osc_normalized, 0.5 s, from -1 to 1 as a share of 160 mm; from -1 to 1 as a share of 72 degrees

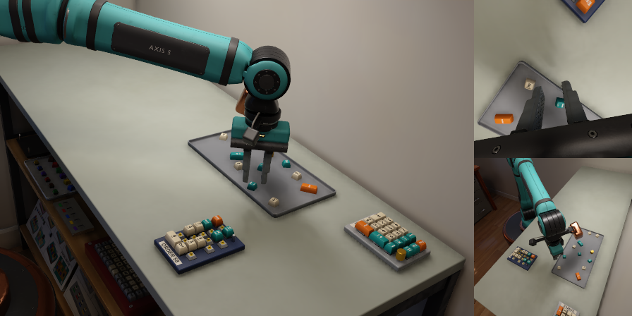R 658 -395 74, -1 -1 -100, -85 53 0, 26. Camera 138 -1164 658, 45 73 -51, 87 -48 8

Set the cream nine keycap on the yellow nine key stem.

[0.627, 0.213, -0.100, -0.002, -0.002, 0.487, 0.53]
